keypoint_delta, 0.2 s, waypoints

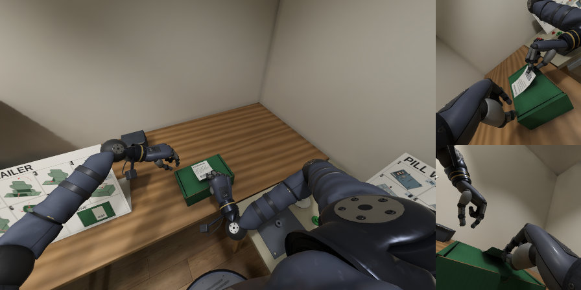R -39 550 371, -42 44 80, -5 -89 46, 0, tips 16 39 124, 18 49 125, 6 45 63, -10 43 56, -22 41 51. L -183 522 398, 22 97 13, -84 26 -48, 5, tips 14 -33 125, 16 -62 125, 6 -44 74, -10 -40 66, -21 -39 60. Base. Head -28 45. Camera 664, 0 71 71, 100 0 0

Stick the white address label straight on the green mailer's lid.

R500501501500505498500505498t504512496i501495497m500500500r500500500l501499501 L529503509493502496493503496t500500500i500500500m500500500r500500500l500500500 B500500500
